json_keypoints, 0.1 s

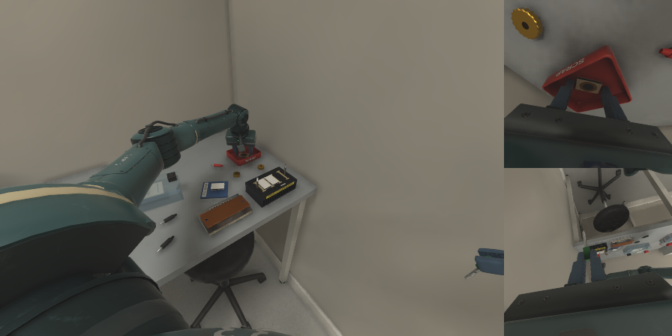R 409 -147 190, 21 67 -71, -95 32 2, 10. L 639 482 21, 31 15 -94, -46 89 -1, 52. Base. Head 36 37. Camera 100 51 457, 65 47 -60, 58 -81 0
{"right": {"points": [383.8, -226.8, 276.0, 423.4, -151.3, 190.1, 394.8, -141.8, 190.7]}, "left": {"points": [601.1, 464.5, 133.8, 622.1, 513.9, 20.6, 655.0, 450.2, 21.6]}, "base": [0.0, 0.0, 0.000], "head": [0.623, 0.643]}

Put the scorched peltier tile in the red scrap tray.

{"right": {"points": [383.8, -226.8, 276.0, 418.7, -149.8, 190.2, 399.4, -143.3, 190.6]}, "left": {"points": [601.1, 464.5, 151.8, 622.1, 513.9, 38.6, 655.0, 450.2, 39.6]}, "base": [0.0, -0.2, 0.000]}
